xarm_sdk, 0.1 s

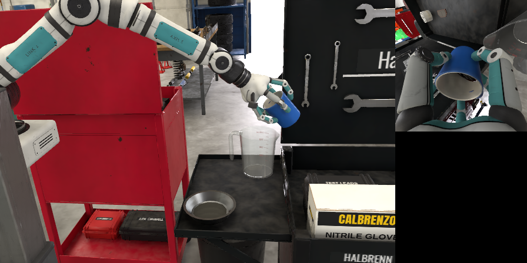R 313 -795 1198, 23 -72 -66, 89 42 -15, 71, tips 0 -43 146, 43 -13 146, 26 35 146, -25 35 146, -41 -13 146. Camera -818 -723 1581, 91 16 -38, 15 -99 -6
arm.set_servo_cartesian([313.1, -794.9, 1198.3, -166.9, 47.3, 125.2])
arm.set_gripper_position(382)
arm.move_thumb(0.0, -43.2, 145.8)
arm.move_index(42.7, -13.4, 146.1)
arm.move_middle(26.2, 35.5, 146.1)
arm.move_ring(-25.3, 35.0, 145.9)
arm.move_little(-41.1, -13.2, 145.8)

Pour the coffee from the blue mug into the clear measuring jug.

arm.set_servo_cartesian([316.0, -794.1, 1199.1, -167.0, 47.5, 125.1])
arm.set_gripper_position(304)
arm.move_thumb(0.0, -23.0, 138.6)
arm.move_index(11.7, -3.3, 133.8)
arm.move_middle(6.3, 10.3, 133.1)
arm.move_ring(-7.5, 9.8, 133.7)
arm.move_little(-12.5, -3.8, 133.7)
